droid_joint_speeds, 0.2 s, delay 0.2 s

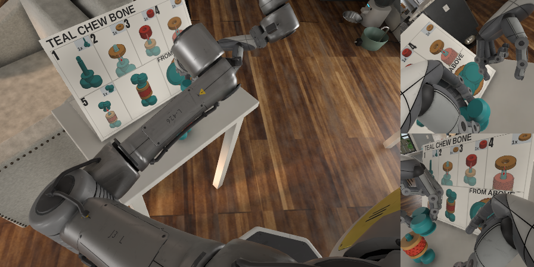R joints 92 40 -130 76 -132 -32 -71, 627 -64 114, -35 65 -67, 88 47 0, 32, tips 13 17 134, 16 85 135, 7 47 80, -11 44 71. L joints 46 33 -58 116 27 -82 56, 608 32 149, 0 0 -100, -93 37 0, 26, tips 15 -28 134, 25 -69 136, 7 -70 135, -11 -47 60. Torso joints 725. Base. Camera 179 313 691, 43 -33 -84, -53 -84 6

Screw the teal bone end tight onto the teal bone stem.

[-0.27, -0.27, 0.32, -0.04, 0.16, 0.36, -0.30, 0.69, 0.000, 0.000, 0.000, 0.000, 0.000, 0.000, 0.000, 0.000, 0.000, 0.000, 0.000, 0.000, -0.09, -0.15, 0.02, 0.06, -0.31, -0.57, 0.56, 0.89, 0.000, 0.000, 0.000, 0.000, 0.000, 0.000, 0.000, 0.000, 0.000, 0.000, 0.000, 0.000, 0.000, 0.000, 0.000, 0.00]
